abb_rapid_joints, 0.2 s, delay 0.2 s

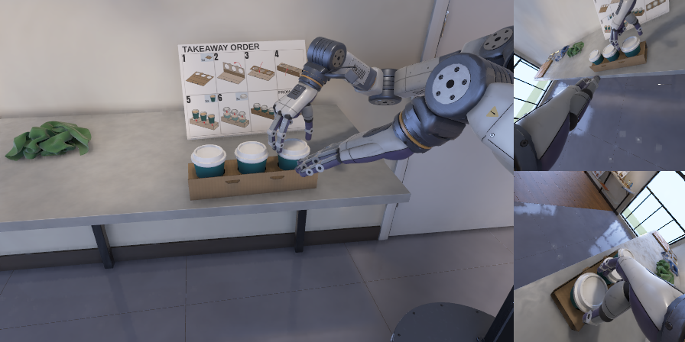R joints 41 50 -29 114 64 -81 7, 535 -232 875, 0 0 -100, 83 56 0, 86, tips 15 -5 124, 24 97 125, 6 97 125, -10 42 59, -22 41 53. L joints 89 53 -77 126 77 -69 34, 466 107 953, 0 0 -100, -75 66 0, 31, tips 56 -104 75, 27 -144 96, 5 -156 100, -18 -144 98, -40 -123 85. Torso joints 585. Base. Camera 640 563 1279, -2 -85 -52, -100 2 0
T_ROB_R: MoveAbsJ [41.1,50.5,-28.8,113.6,64.4,-80.7,6.8], vmax, fine, tool0;
T_ROB_R: g_MoveTo 86.4;
T_ROB_R: Set_thumb [14.7,-4.7,124.0];
T_ROB_R: Set_index [24.2,96.8,125.4];
T_ROB_R: Set_middle [6.3,96.6,124.7];
T_ROB_R: Set_ring [-10.0,41.9,58.6];
T_ROB_R: Set_little [-21.7,40.9,53.3];
T_ROB_L: MoveAbsJ [89.4,52.8,-76.7,126.0,77.1,-69.2,34.2], vmax, fine, tool0;
T_ROB_L: g_MoveTo 31.1;
T_ROB_L: Set_thumb [56.0,-103.6,74.7];
T_ROB_L: Set_index [26.9,-143.7,96.2];
T_ROB_L: Set_middle [4.8,-155.7,99.6];
T_ROB_L: Set_ring [-17.6,-144.5,97.9];
T_ROB_L: Set_little [-39.8,-123.1,85.3];
Set_torso [584.6];
Set_base [0.0,0.0,0.0];

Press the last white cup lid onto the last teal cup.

T_ROB_R: MoveAbsJ [45.4,53.3,-25.6,119.0,67.5,-87.7,14.9], vmax, fine, tool0;
T_ROB_R: g_MoveTo 85.0;
T_ROB_R: Set_thumb [14.7,-3.2,124.7];
T_ROB_R: Set_index [23.2,96.8,125.4];
T_ROB_R: Set_middle [6.3,96.6,125.7];
T_ROB_R: Set_ring [-9.9,41.1,63.5];
T_ROB_R: Set_little [-21.0,38.9,58.3];
T_ROB_L: MoveAbsJ [89.4,52.8,-76.7,126.2,77.0,-69.3,34.4], vmax, fine, tool0;
T_ROB_L: g_MoveTo 30.5;
T_ROB_L: Set_thumb [55.2,-103.7,74.7];
T_ROB_L: Set_index [27.0,-143.7,96.3];
T_ROB_L: Set_middle [4.7,-155.8,99.6];
T_ROB_L: Set_little [-39.9,-123.2,85.5];
Set_base [0.0,-0.1,0.0];
